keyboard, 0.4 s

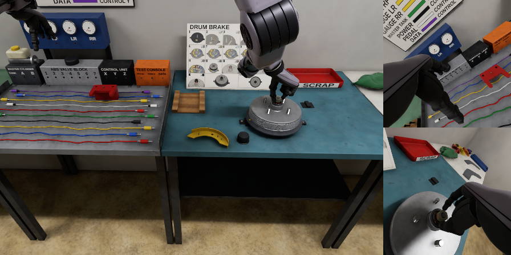R 322 513 812, -1 100 0, 97 1 23, 15, tips 14 26 125, 22 66 126, 5 45 63, -12 43 56, -28 40 51. L -543 335 926, 0 100 0, -1 0 -100, 96, tips 15 12 123, 26 -105 124, 5 -106 125, -16 -106 122, -40 -102 103. Base. Camera 635, -1 63 78, 100 1 0

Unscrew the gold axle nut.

R> a3 s1 e45 z6 thumb 1 -1 0 index 0 2 0 middle 0 -1 9 ring 0 -2 7 little 0 -1 7
